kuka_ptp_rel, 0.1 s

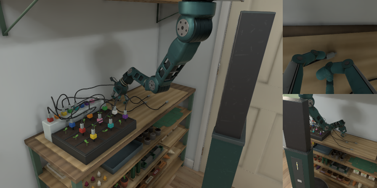R joints 32 27 65 37 -64 82, 585 -262 891, 33 -34 -88, -68 -73 3, 41, tips 0 -21 151, -17 -10 115, -40 23 151. Torso joints 774. Base. Camera -101 779 1476, 41 -82 -41, -89 -46 3

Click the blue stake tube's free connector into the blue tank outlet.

PTP_REL {A1 0.00, A2 0.08, A3 -0.16, A4 0.01, A5 0.05, A6 -0.04}
GRIP(43.1)
SET_thumb({thumb_x 0.0, thumb_y 1.7, thumb_z -1.0})
SET_middle({middle_x 5.2, middle_y -2.5, middle_z 1.1})
